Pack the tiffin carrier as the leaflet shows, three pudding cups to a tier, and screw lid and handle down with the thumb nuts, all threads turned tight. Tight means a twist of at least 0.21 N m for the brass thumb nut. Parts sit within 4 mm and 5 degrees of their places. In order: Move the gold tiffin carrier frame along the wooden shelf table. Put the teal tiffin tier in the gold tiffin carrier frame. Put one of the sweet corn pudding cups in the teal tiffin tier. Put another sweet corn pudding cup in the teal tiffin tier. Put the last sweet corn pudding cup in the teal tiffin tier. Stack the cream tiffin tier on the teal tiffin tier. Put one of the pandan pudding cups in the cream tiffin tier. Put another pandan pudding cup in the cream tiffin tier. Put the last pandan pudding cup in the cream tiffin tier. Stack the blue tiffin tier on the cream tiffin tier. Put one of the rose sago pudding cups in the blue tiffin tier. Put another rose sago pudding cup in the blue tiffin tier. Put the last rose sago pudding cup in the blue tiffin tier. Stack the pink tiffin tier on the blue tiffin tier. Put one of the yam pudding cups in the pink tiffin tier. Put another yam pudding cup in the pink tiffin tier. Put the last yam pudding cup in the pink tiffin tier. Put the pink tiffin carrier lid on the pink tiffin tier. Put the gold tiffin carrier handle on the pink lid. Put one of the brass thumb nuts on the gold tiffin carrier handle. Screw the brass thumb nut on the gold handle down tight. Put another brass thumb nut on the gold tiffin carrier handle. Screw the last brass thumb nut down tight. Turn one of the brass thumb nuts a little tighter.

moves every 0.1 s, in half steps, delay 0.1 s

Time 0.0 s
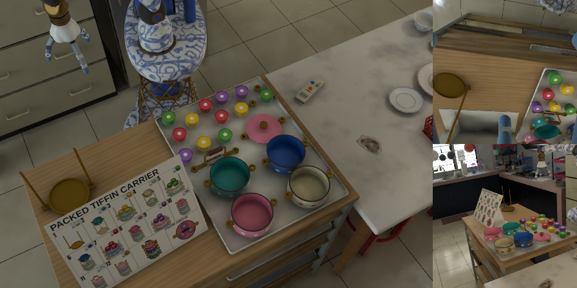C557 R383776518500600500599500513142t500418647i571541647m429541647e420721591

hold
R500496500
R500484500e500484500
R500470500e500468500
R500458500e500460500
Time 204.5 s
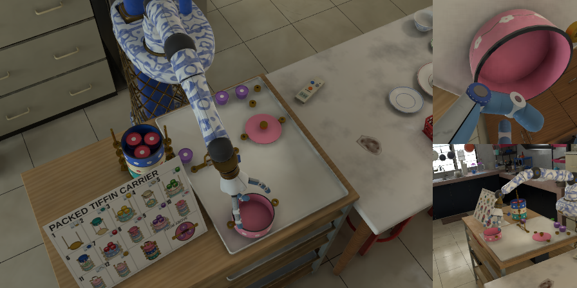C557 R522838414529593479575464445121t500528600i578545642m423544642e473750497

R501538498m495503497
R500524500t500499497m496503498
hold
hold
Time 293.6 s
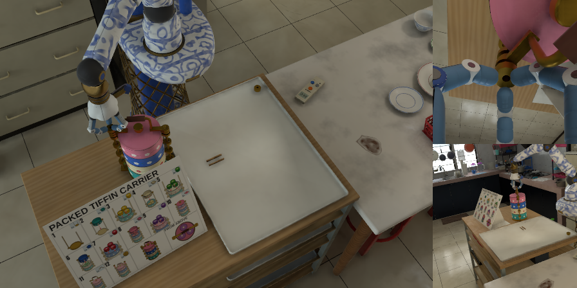C557 R418791456500600500515500401015t500484632i514507632m486508632e448703528

R500508500500616500500t500500501
R500508500500622500500i500501501
R501508498501622498500i500502502m499499502e531512486
R501506498502606499500t500500502
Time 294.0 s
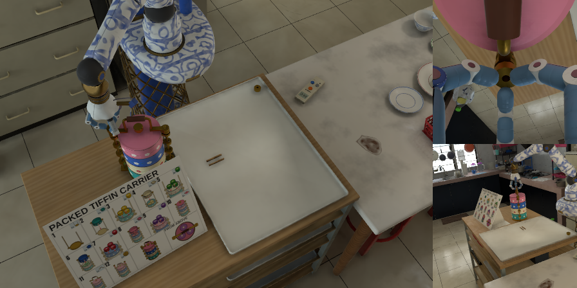C557 R418791456500600499436500423015t500484632i514507632m487508632e453704526

R501498498502522501500
R501492498499432502500i501503502
R500492500498390499500i501501501
R499496502500384500500i500500499m500501500
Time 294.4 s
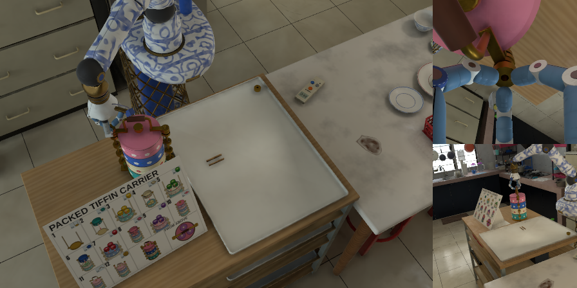C557 R418790456500600500440500420016t500484634i514509634m486507633e452703527

R498498499499382502500t500500499i500499499m501501499
R501500498500390500500
R500508500500432500500
R500514500500486500500
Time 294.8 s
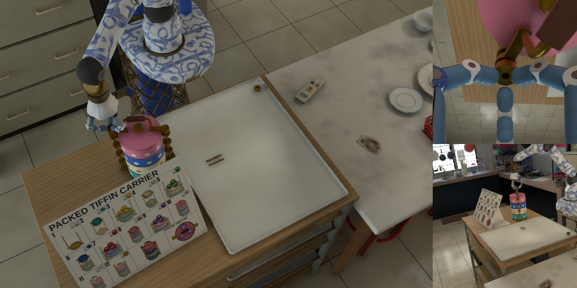C557 R418790456500600500518500402016t500484633i514508633m487508633e447702528

R500510500500546500500
R500508500500594500500
R500508500501616498500m499499501
R500508500501620498500
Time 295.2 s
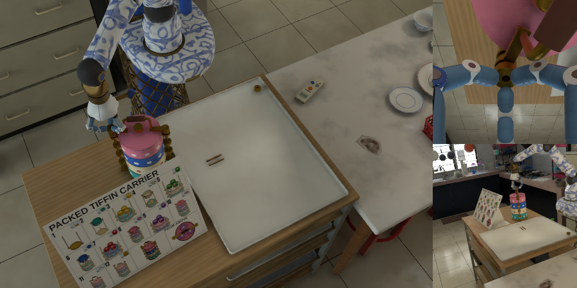C557 R418791456500600499476499403015t500484632i514507632m487508632e450703527

R501508498502622499500i500501501e531512486
R501506498502606501500t500500501e529512486
R501498498500522500500t500499502i500502502m498500502
R500492500500432500500
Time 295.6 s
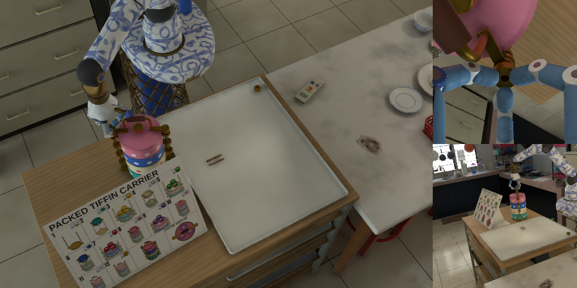C557 R418791456500600500416500446015t500484632i513507632m487508632e454704525

R500492500500390500500i500501501
R500494500500382500500t500500499m500501500
R500498500498384501500i500499499m501500499
R500500500498390499500
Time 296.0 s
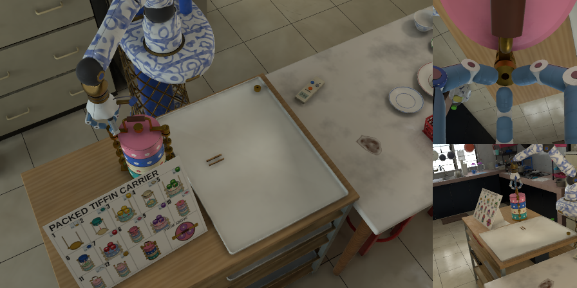C557 R418790456500600500481500402017t500483633i514509633m486508633e449703528

R500498500500432500500
R500500500500476500500
hold
hold
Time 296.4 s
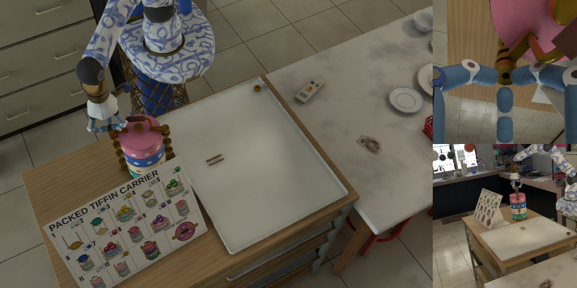C557 R418790456500600500523500403016t500484632i514508633m486508633e447702528

R500508500
R500516500500510500500
R500512500502550501500
R500508500502594501500t500500501
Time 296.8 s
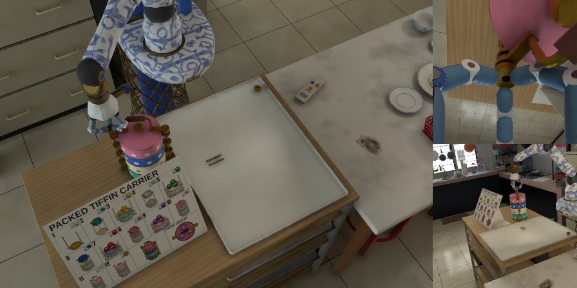C557 R418791456500600499515499401016t500484632i514507632m487508632e448703527

R500508500500614500500i500501501e528510489
R500508500501620498500
R501508498501622498500m499500502
R499506498502604501500t500500502i500502502
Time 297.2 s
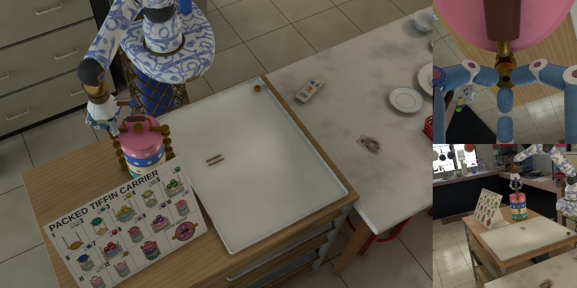C557 R418791456500600500436500423015t500484632i514507632m487508631e453704526

R498498499502520501500
R498492499500432500500m498501502
R498492499498390501500
R500494500498382501500m500501500
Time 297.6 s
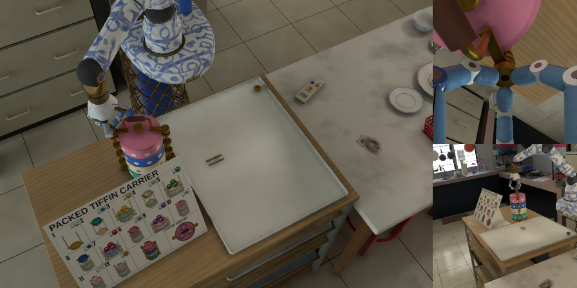C557 R418790456500600500440500420016t500484633i514509633m486508633e451704527

R502498501500382500500t500500499i500499499m500500499
R500500500500390500500
R498508499500432500500
R500514500500486500500
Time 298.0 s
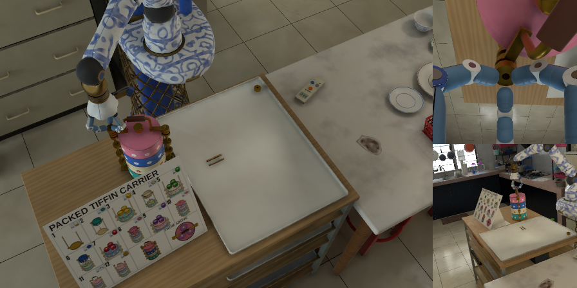C557 R418790456500600500518500402016t500484633i514508633m486508633e447703528

R500512500500548500500
R502508501500594500500m500500501
R502508499502616501500t500499501i500501501e529510487
R501508498502620499500e532512484
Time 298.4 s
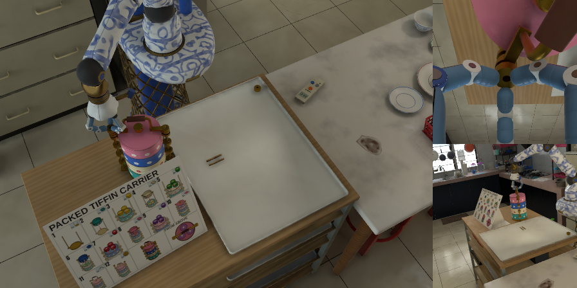C557 R418791456500600500476500403015t500485632i514507632m486508632e451703527

R501508498501622498500i500502502
R501506498500604500500t500499502
R501498498500520500500i500503502
R501492498500432500500t500499502m499500502
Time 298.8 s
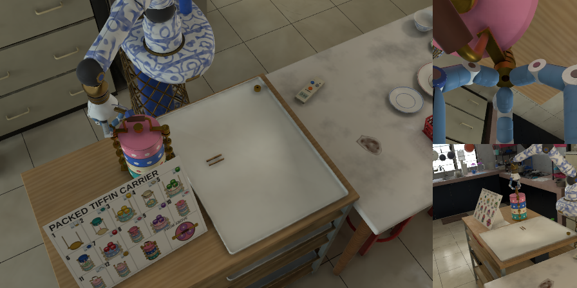C557 R418791456500600500416500445015t500484632i513507632m486508632e454705525

R498492499499392502500
R499494502499382502500i501500500m501500500
R500498500500382500500t500500499i500499499m501500499
R498500499500390500500
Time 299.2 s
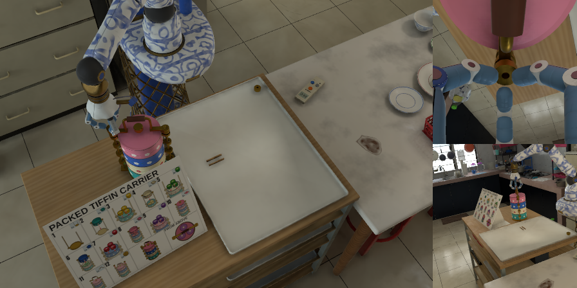C557 R418790456500600500481500402017t500483634i514509633m486508633e449703528

R500508500500432500500
R502514501500484500500
R500512500500548500500
R500508500500596500500
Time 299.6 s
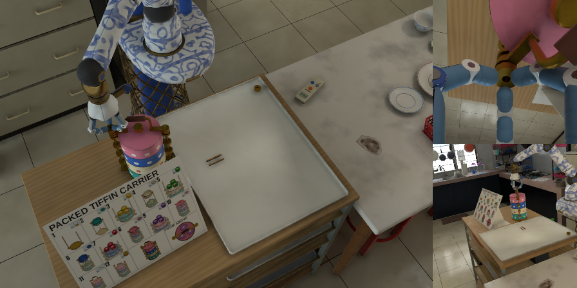C557 R418791456500600500516500401015t500484632i514508632m487508632e448703528

R500508500501616498500t500500501i500500501m499500501
R501508498501620498500i500501501e529512486
R501508498502620499500
R501506498502604501500t500500502i500502502m498500502
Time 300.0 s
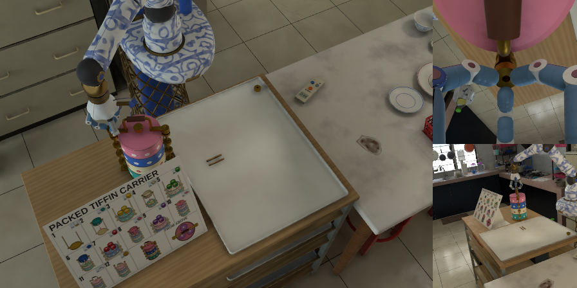C557 R418791456500600500436500423015t500484632i514507632m487508632e454705525

R499498498500522500500m498500502
R500492500500434500500t500499502i501502502
R498492499499392502500
R500494500499384502500i500500499
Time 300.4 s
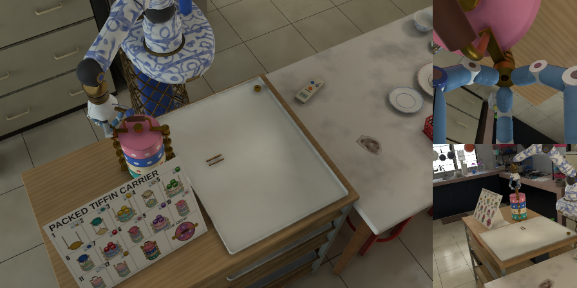C557 R418791456500600500440500420016t500484633i514508633m486508633e452704526

R500498500500382500500t500500499m501500499
R498500499500390500500
R498508499500432500500
R500514500500486500500
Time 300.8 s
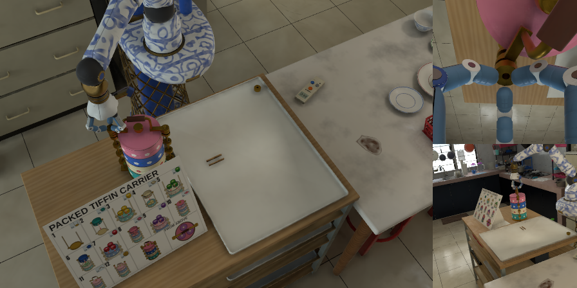C557 R418790456500600500518500402016t500484633i513508632m486508633e448703528

R502512501500546500500
R502508501500594500500
R502508501501616498500i500500501m499500501
R500508500501622498500e529510487
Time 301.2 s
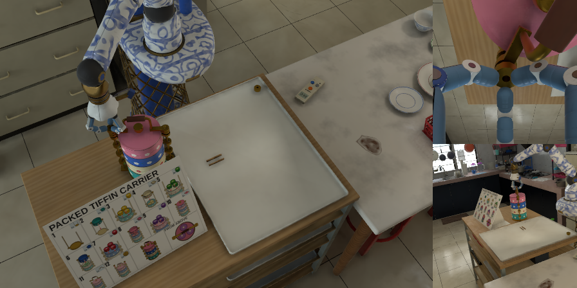C557 R418791456500600500487500401015t500484632i514508632m487508632e449703527

R501506498502622501500t500499502e534512485
R501506498502604501500i500501502m499500502
R501498498500520500500
R500492500500432500500m499501502
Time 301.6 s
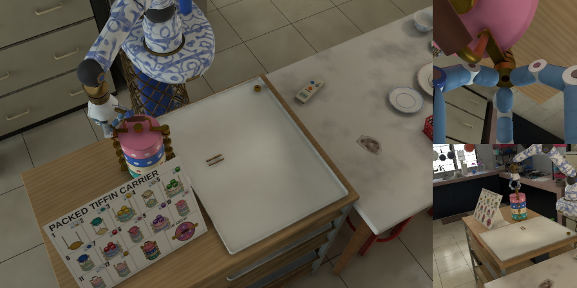C557 R418791456500600500416500445015t500484632i513507632m486507632e454705525

R498492499500392500500
R500494500498384499500i500500499m500500499
R500498500498382499500t500500499
R500502500499390502500
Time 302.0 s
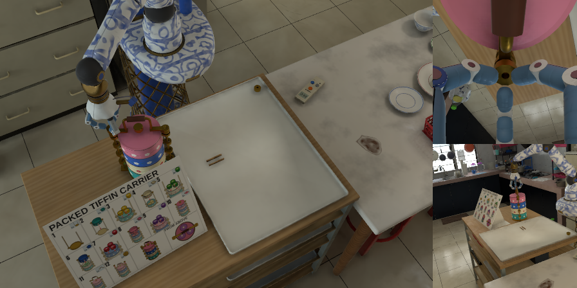C557 R418790456500600500481500402016t500484634i514508633m486508633e449703527

R500508500499432502500
R500514500500486500500
R500510500500548500500
R500508500500596500500t500500501m500500501
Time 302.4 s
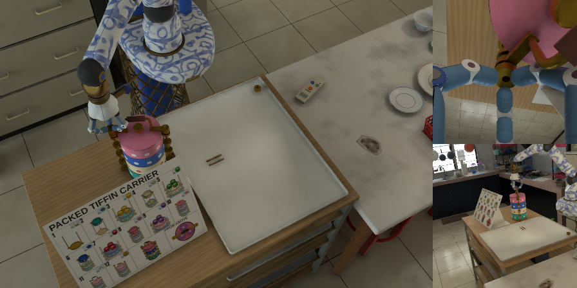C557 R418791456500600500515500401016t500484632i514508632m486508632e448703528

R500508500501616498500e527512487
R500506500501620498500i500501501
R501508498502620499500
R501506498502604499500i500501502m499500502
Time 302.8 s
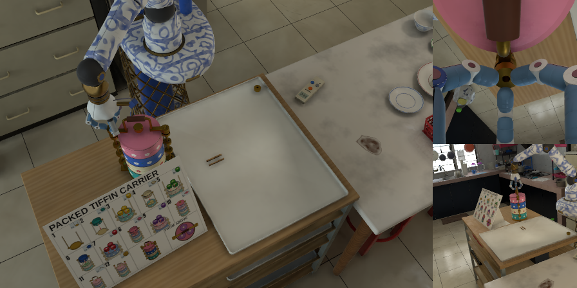C557 R418791456500600500436500423015t500484632i514507632m487508632e454705525

R499498498500520500500t500500502
R500492500499432502500i500502502
R500492500499392502500t500500501m499500501
R500494500500384500500i500500499
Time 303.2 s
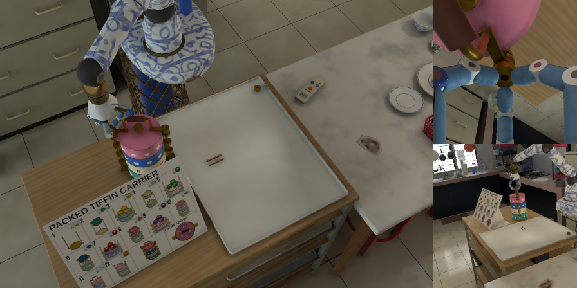C557 R418791456500600500440500420016t500484634i514508633m486508633e452704527

R498498499500382500500t500500499m500500499
R498500499500390500500
R500498500500432500500
hold
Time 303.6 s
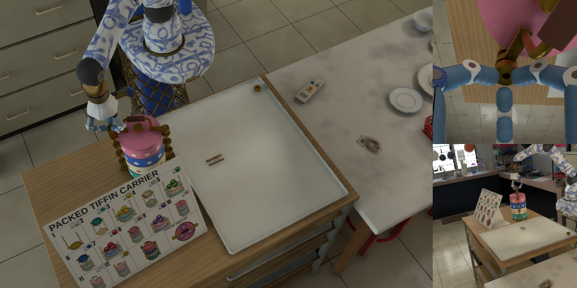C557 R418790456500600500518500402016t500484633i514508632m486508633e448703528

R500500500
R500500500500500500500
hold
R500502500
R500510500
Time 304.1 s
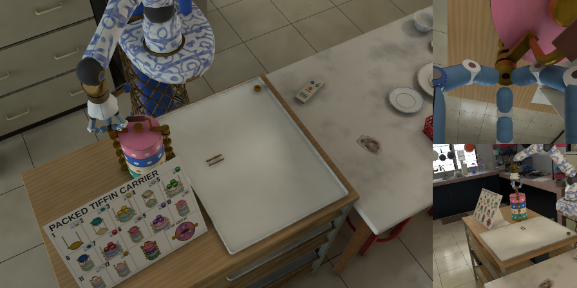C557 R418790456500600500522500403016t500484633i514508632m486508632e448703528

R500516500500508500500
R499510502500540500500
R500508500500574500500
R500508500500590500500t500499501i500500501
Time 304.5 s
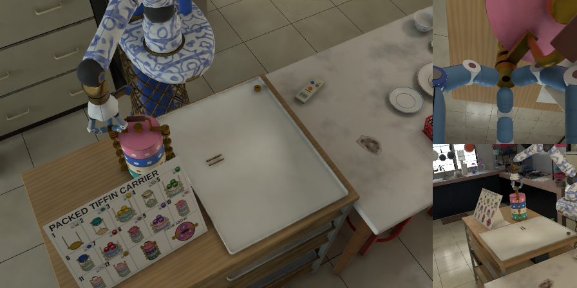C557 R418792456500600500502500400016t500485632i514508632m486508632e449703527

R500508500501594498500e526508489
R500508500501596498500m499500501e527510487
R501506498502582501500t500499502m499500502e519508491
R501498498502516501500i499501502
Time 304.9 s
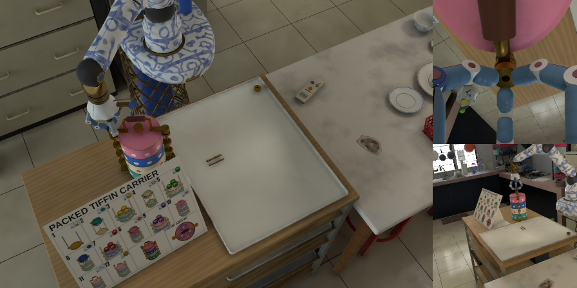C557 R418792456500600500438500422016t500484632i514507632m487508632e454704525

R501492498500446500500
R500492500498414499500
R499494502498406501500i500500499
R500498500499406502500t500500499m500500499
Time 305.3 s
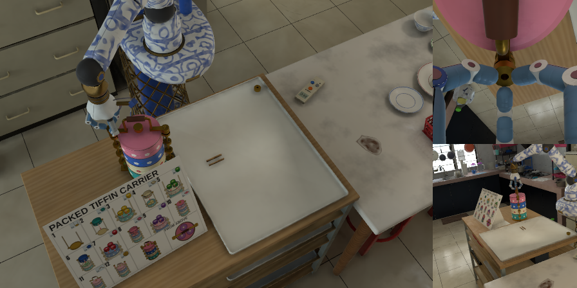C557 R418790456500600500472500404017t500483634i514508634m486508634e450703527

R500500500500414500500
R500500500500448500500
R500500500500482500500
hold
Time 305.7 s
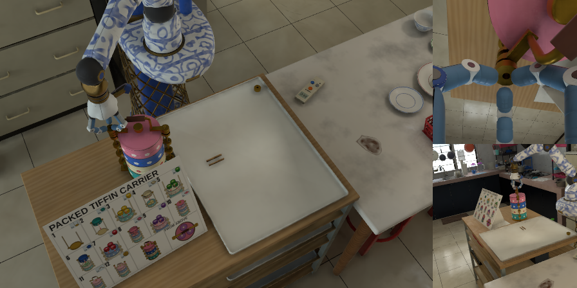C557 R418790456500600500521500402016t500484633i514508632m486508633e448702528

hold
R499476502t500497500i503501500m498502500
R502450507t500492500i508504500m493504500
R516434523500498500500t500487500i512507500m488507500
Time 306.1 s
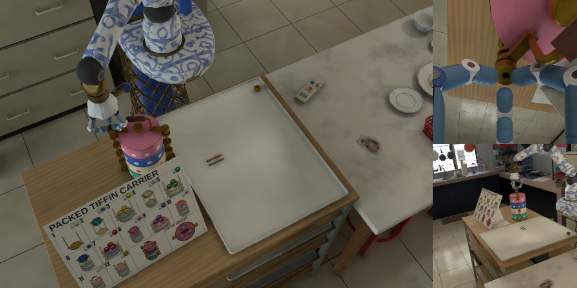C557 R418787456500600500522500402019t500482633i515509632m485509633e448701530

R535432544500494500500t500488500i511506500
R561464563502488501500t500493500m493504500
R581502573502484501500
R589528574502482501500
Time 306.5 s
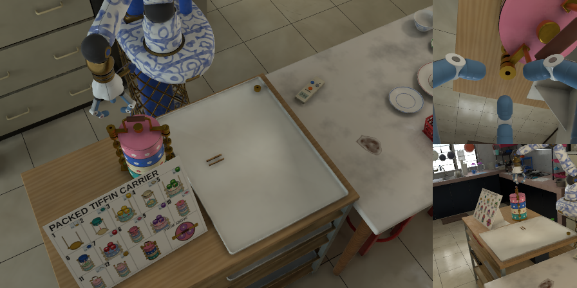C557 R428777467500600499528499404045t500469633i526515632m474515633e451693546

R589538574502480499500
R592542570502480499500
R591544568501480498500
R591546566501478498500
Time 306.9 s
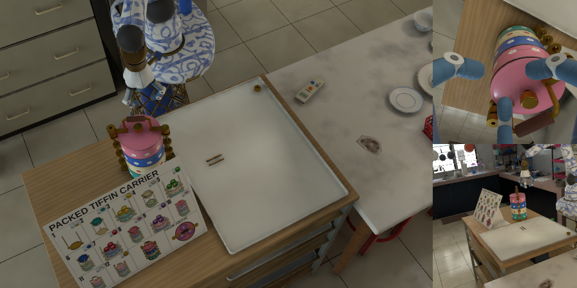C557 R448785482499600499542500409046t500469633i527515632m473515633e451690559

R592548564502478499500
R590548563502480501500
R590548563500478500500
R592548564501478498500
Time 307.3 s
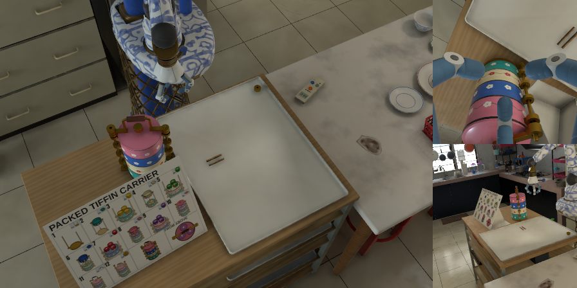C557 R468796497499600499556500417046t500469633i527515632m473515633e452689564

R592548564502478499500
R590548562501478498500
R590548562501478498500
R592548564501478498500
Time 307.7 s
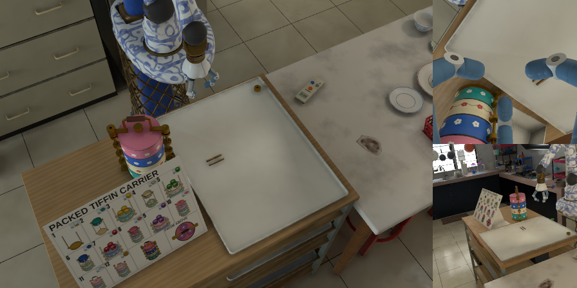C557 R488807511499600499570500428046t500469633i527515632m473515633e458690563

R592548564501480496500
R590550563501480496500
R590550562501478498500
R593550560501478498500
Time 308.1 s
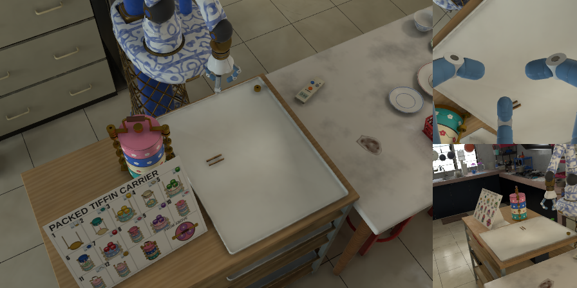C557 R508818525499600499580500440046t500469633i527515632m473515633e469693558

R592552562502478499500e579530487
R590554562502478499500
R587560559501480498500
R579570552501482496500
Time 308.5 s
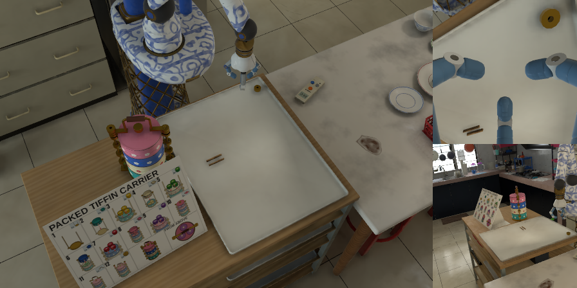C557 R528829539499600500589501454046t500469633i527515632m473515633e488700556

R564576544501486498500
R538566526501492498500
R516550509
R502528499
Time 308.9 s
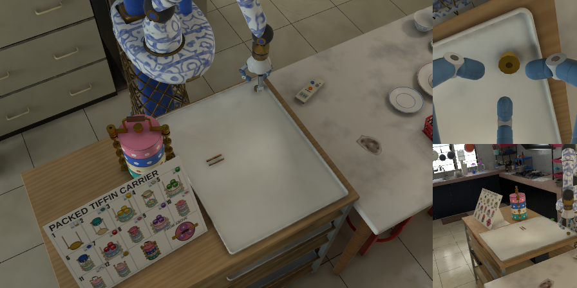C557 R539844547499600500593501463046t500469633i527515632m473515633e502710555

R501510498499500498500
hold
hold
R501510498t500501500i498499500m502499500
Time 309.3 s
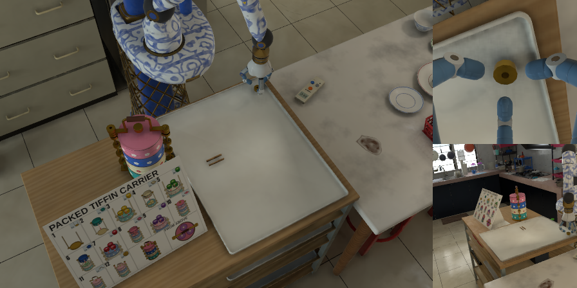C557 R539847547500600500593500463046t500469633i527515632m473515633e502711555

R501522498t500507500i493496500m507496500
R501528498t500510500i490494500m510494500
R501524498t500511500i490494500m510494500
R501514498t500500499i499500499m501499499
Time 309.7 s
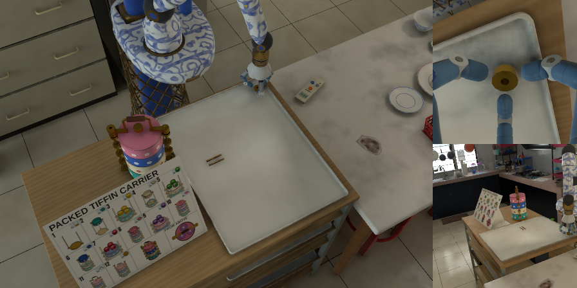C557 R539851546500600500593500463030t500477633i520511633m480511633e506714554

R501500498t500502498i496498497m504498497
R499476498t500504497i494497496m507497495
R493450494t500508497i491495495m509495495
R476428474t500505497i493496496m506496496
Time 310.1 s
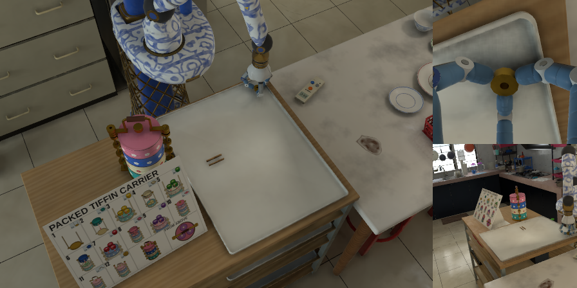C557 R539849546500600500593500463023t500480631i517510631m484509631e502711554

R454420451502498501500m506496496
R438422434t500505497i492495495m507496495
R430430424
R427436421
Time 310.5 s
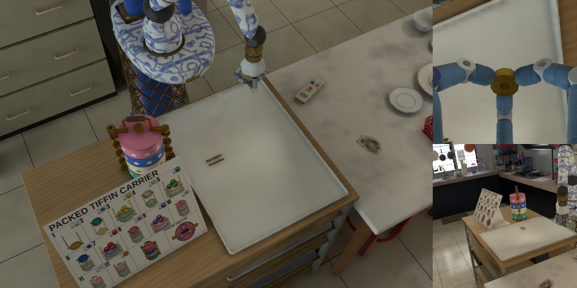C557 R529832535501600500593499463022t500480631i517509631m484509631e484700551

R426440418499498502500
R424440418
R424440418
R426440418
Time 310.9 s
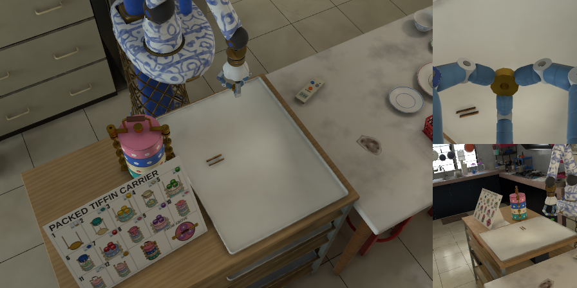C557 R512819517501600500593499464022t500480631i517509631m484509631e468694552

R424440416499498502500
R424442416
R424442418
R424442418499498502500
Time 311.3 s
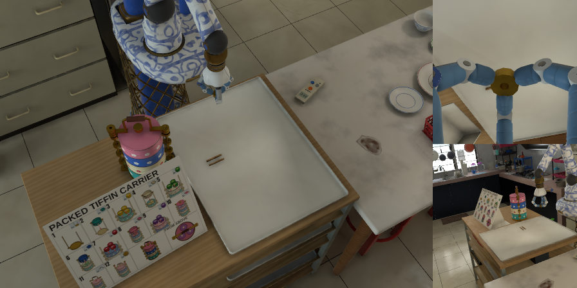C557 R496806499501600500594499465022t500480631i517509631m484509631e460692553

R424440418
R424440416
R424442418
R424446418499498502500
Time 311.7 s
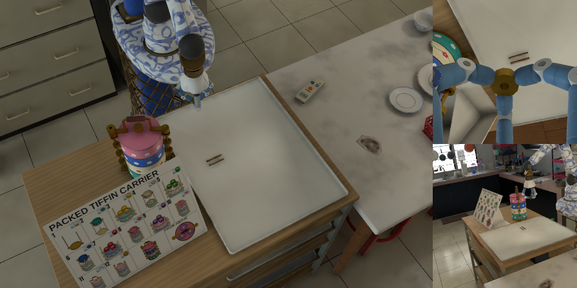C557 R480793481501600500594499466022t500480631i517509631m484509631e456693549

R424450416
R428468419
R434492427
R461522455
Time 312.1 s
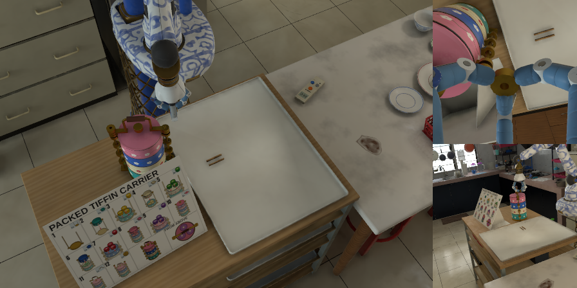C557 R463784463500600501594500467022t500480631i517509631m484509631e454697539

R486540483
R499528498m508497496
hold
hold
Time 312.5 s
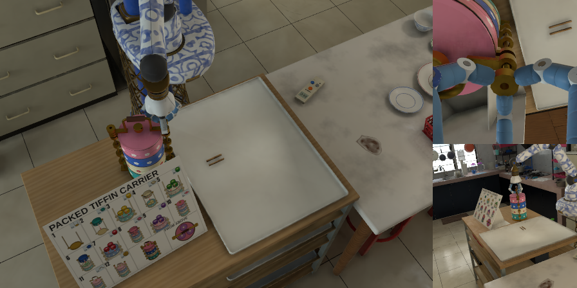C557 R460790459500600500594500467022t500480631i517509631m484509631e454698535

hold
R502510501
R504520499
R502520499
